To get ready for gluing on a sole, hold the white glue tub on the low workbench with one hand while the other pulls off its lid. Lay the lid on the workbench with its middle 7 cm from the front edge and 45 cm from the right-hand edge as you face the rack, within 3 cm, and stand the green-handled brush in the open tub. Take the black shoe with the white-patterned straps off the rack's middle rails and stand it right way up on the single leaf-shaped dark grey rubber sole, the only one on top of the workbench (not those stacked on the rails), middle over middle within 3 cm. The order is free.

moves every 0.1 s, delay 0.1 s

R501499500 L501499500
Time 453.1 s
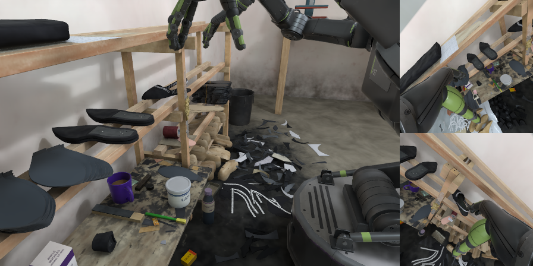C525 R519526490500600500404500528096t515488623i521606624m504606625r487607622l472604602e596513526 L504512373500600500596500472096t515512623i521394624m504394625r487393622l472396602e560509314

R501501500 L501501500
R501507501e500508500 L501507500e500508500
R501512501e500513500 L501511501e499513501
R501510501e500512500 L501510501e499512501
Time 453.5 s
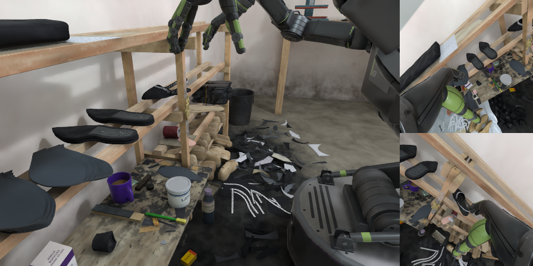C525 R519529490500600500404500528096t515488623i521606624m504606625r487607622l472604602e596516526 L505516372501600500596500472096t515512623i521394624m504394625r487393622l472396602e560512314

R501503500
hold
hold
hold
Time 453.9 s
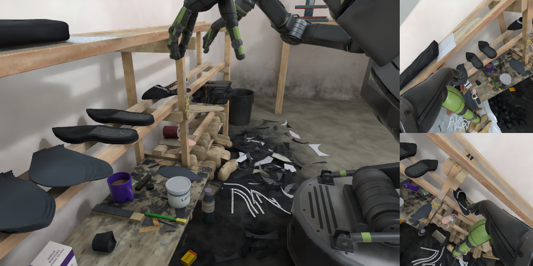C525 R519530490500600500404500528096t515488623i521606624m504606625r487607622l472604602e596517526 L505517373500600500596500472096t515512623i521394624m504394625r487393622l472396602e560513314

R500499501
R499500503498501501500
R497502506496503503500
R494505511493507505500
R492507515491509507500
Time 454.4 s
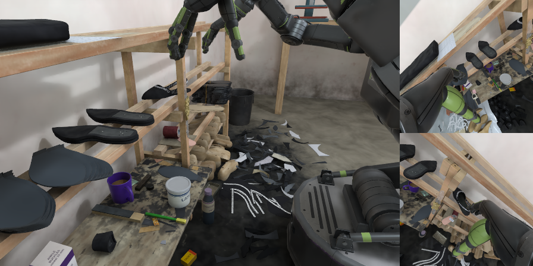C525 R517531492497600496405498532096t515488623i521606624m504606625r487607622l472604602e598520527 L505517373500600500596500472096t515512623i521394624m504394625r487393622l472396602e560513314

R490509518489510508500
R489510519488511509500
R489510519488512509500
R489509519488511509500
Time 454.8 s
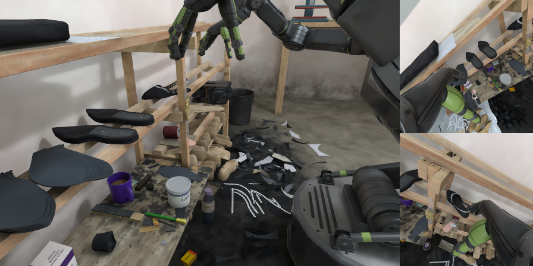C525 R512536499483597481412494547096t515488623i521606624m504606625r487607622l472604602e602527531 L505517373500600500596500472096t515512623i521394624m504394625r487393622l472396602e560513314

R489510519488511509500
R489510519488511509500
R489510518488511509500
R489510518488511509500t500501500i500499500r500499500l500499500
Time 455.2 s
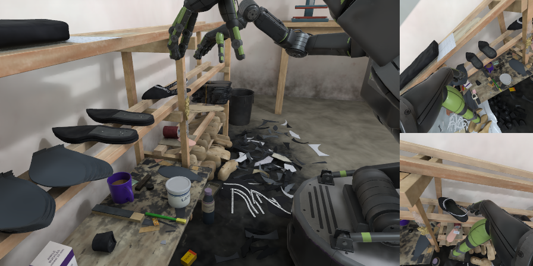C525 R506540507467589468422493562096t515488623i521606624m504606625r487607622l472604602e607534534 L505517373500600500596500472096t515512623i521394624m504394625r487393622l472396602e560513314

R489510518488512509500t500506502i500497501m500498500
R489510518488511509500t500502501i500498501m500497500r500497500l500499501
R489510517488510508500r500498500
R490509516490510507500e505510501
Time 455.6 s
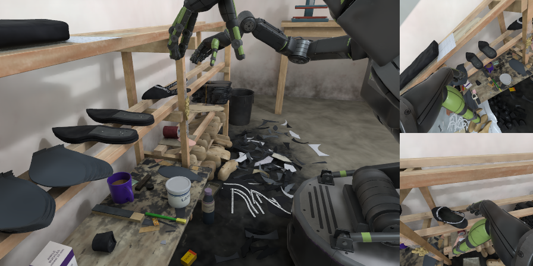C525 R500545514450577460434496575096t515491624i521604625m504604625r488604622l472603603e610541534 L505517373500600500596500472096t515512623i521394624m504394625r487393622l472396602e560513314

R493506511493508506500
R496504507495505504500
hold
hold
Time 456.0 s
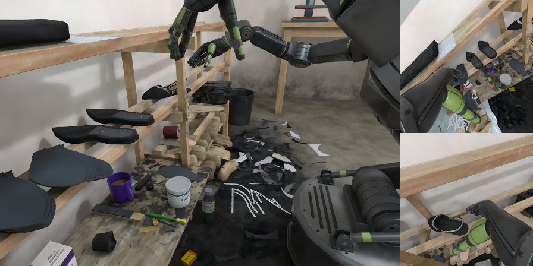C525 R497547519440568458442500582096t515490624i521602625m504604625r488604622l472603603e611543535 L505517373500600500596500472096t515512623i521394624m504394625r487393622l472396602e560513314

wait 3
R501498500
hold
R501498500
hold
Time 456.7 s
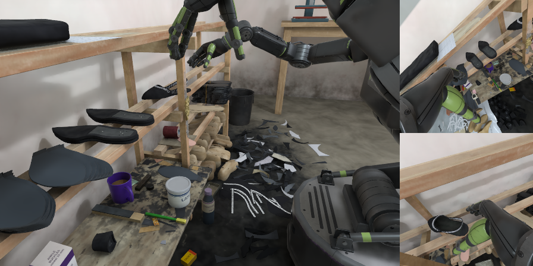C525 R497547519440568458442500582096t515490624i521602625m504604625r488604622l472603603e611543535 L505517373500600500596500472096t515512623i521394624m504394625r487393622l472396602e560513314

hold
R496502499t500501500m500499500r500499500l500499501
R489506498t500502501i500499500m500497500r500498500l500498501
R479512496t500507502m500499500r500498500
R472517495t500503501i500499500m500498500r500498500l500499500
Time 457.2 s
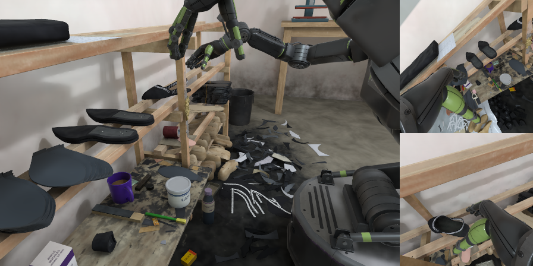C525 R492550518441568458442500581091t515493625i521598627m504602625r488602622l472599605e607544532 L505517373500600500596500472096t515512623i521394624m504394625r487393622l472396602e560513314

R469520494t500504501i500503499
R470521494500499501500t500511502i500499500m500496500r500498500l500501500
R476520495t500499499i500503498m500498500
R484519495t500496498r500498500
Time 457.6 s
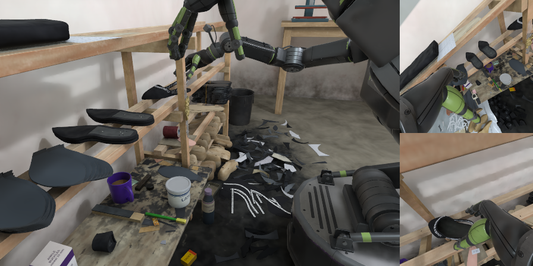C525 R479560515441568457441500581080t515501626i521594628m504599625r488600622l473598605e597546523 L504517373501600500596500472096t515512623i521394624m504394625r487393622l472396602e560513314

R491516496500501500500t500494498r500499500
R494514496
R497510498
R499506498t500501500i500506498
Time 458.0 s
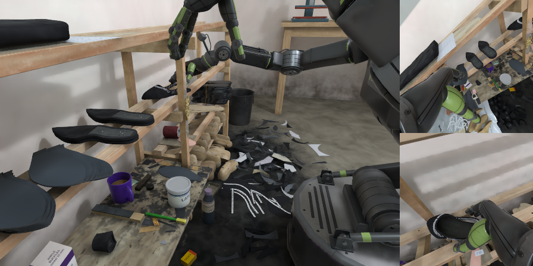C525 R476566513441568457441500581086t515496624i521595627m504599625r488599622l472599605e595548519 L505517373500600500596500472096t515512623i521394624m504394625r487393622l472396602e560513314

R500502499t500506501m500498500
Rt500499500i501505498m500499500
Rt500498500i501503498
Rm500501500
Ri500503498
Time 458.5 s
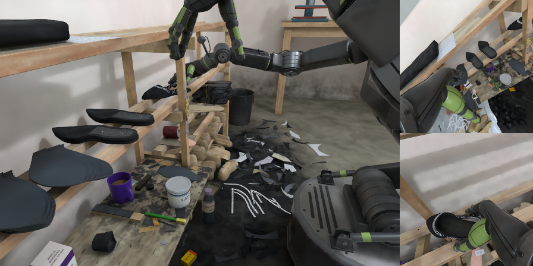C525 R476567513441568457441500581086t515495625i521595627m504598625r488599622l472599605e595548519 L505517373500600500596500472096t515512623i521394624m504394625r487393622l472396602e560513314

Ri500504498
R501498501i500504498
Rt500503500i500507498m500499500l500502499
Rt500509501i500504499m500497500
R501499501t500516502i500499500m500495500
Rt500496500i500502499m500501500l500498501
Rt500491499i500506498l500498501
